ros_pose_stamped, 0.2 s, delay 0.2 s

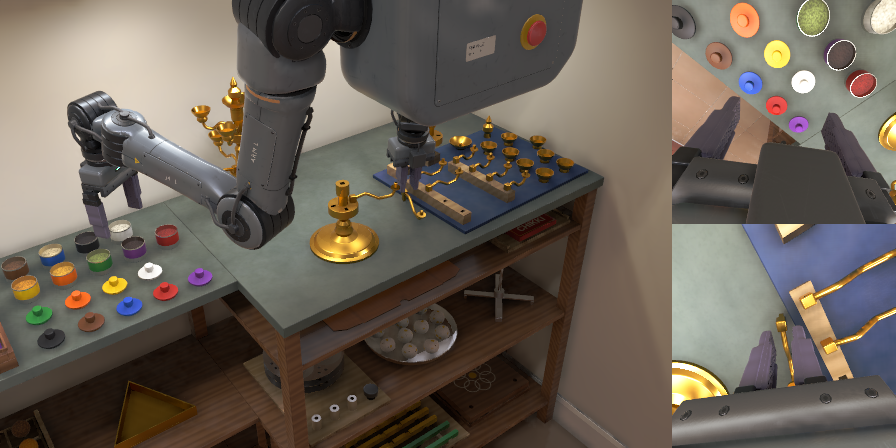R 367 -227 56, 14 -4 -99, -27 -96 0, 21. L 459 400 170, 0 0 -100, 57 -82 0, 94. Base. Camera -722 682 898, 70 -45 -56, -56 -82 -3
right_pose: {position: {x: 0.3674, y: -0.2271, z: 0.0562}, orientation: {x: 0.988, y: -0.137, z: 0.074, w: 0.011}}
right_gripper: {position: 0.0210}
left_pose: {position: {x: 0.4595, y: 0.4002, z: 0.1695}, orientation: {x: 0.954, y: 0.299, z: 0.000, w: 0.002}}
left_gripper: {position: 0.0940}
base: {forward: 0.0000, left: 0.0000, turn_left: 0.000}

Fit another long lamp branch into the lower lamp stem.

right_pose: {position: {x: 0.3695, y: -0.2262, z: 0.0386}, orientation: {x: 0.988, y: -0.136, z: 0.075, w: 0.011}}
left_pose: {position: {x: 0.4595, y: 0.4003, z: 0.1696}, orientation: {x: 0.954, y: 0.299, z: 0.000, w: 0.002}}
